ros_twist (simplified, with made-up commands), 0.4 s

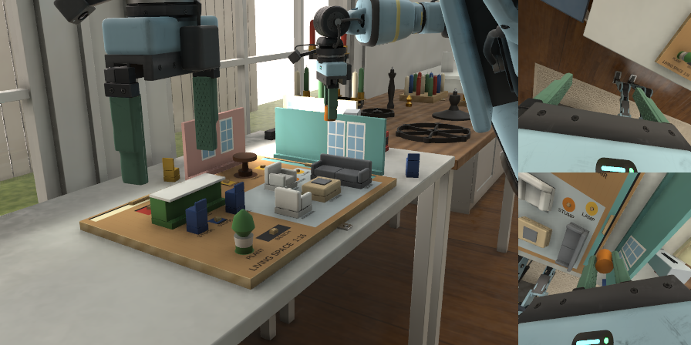R 468 -413 157, 0 -1 -100, 50 -87 1, 27. L 385 377 269, 0 1 -100, 0 -100 -1, 110. Base. Camera 119 770 393, 40 -87 -30, -91 -41 -3

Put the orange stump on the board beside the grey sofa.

right_twist: {linear: {x: 0.089, y: 0.182, z: -0.083}, angular: {x: -0.01, y: 0.02, z: 0.55}}
right_gripper: {position: 0.017}
left_twist: {linear: {x: 0.000, y: 0.000, z: 0.000}, angular: {x: 0.00, y: 0.00, z: 0.00}}
left_gripper: {position: 0.110}
cmd_vel: {linear: {x: 0.000, y: 0.000}, angular: {z: 0.000}}
